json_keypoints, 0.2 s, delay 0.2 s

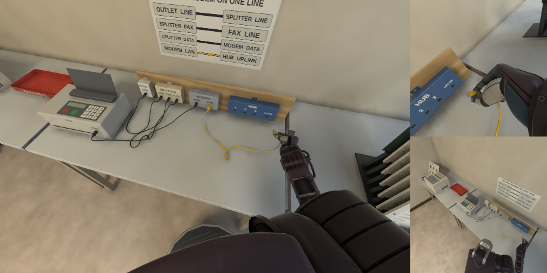R 396 -438 102, 88 7 -47, -6 -97 -24, 2, tips 10 26 105, 14 44 106, 6 37 55, -8 35 49, -18 34 45. Base. Head -19 55. Camera 117 -26 655, 54 -18 -82, -32 -95 0
{"arm": {"points": [290.2, -446.0, 158.2, 396.3, -427.5, 104.1, 395.1, -448.4, 98.9], "thumb": [9.5, 26.4, 105.0], "index": [13.8, 43.7, 105.7], "middle": [5.6, 37.5, 55.3], "ring": [-8.2, 35.0, 49.4], "little": [-17.8, 34.0, 44.8]}, "base": [0.0, 0.0, 0.000], "head": [-0.327, 0.964]}

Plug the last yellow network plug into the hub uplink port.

{"arm": {"points": [283.9, -440.3, 95.0, 384.8, -427.4, 30.6, 384.8, -447.4, 29.7], "thumb": [13.8, 42.7, 100.2], "index": [16.8, 29.7, 99.7], "middle": [5.6, 37.5, 53.4], "ring": [-8.2, 36.2, 47.2], "little": [-17.8, 35.0, 43.8]}, "base": [-0.1, 0.0, 0.000]}
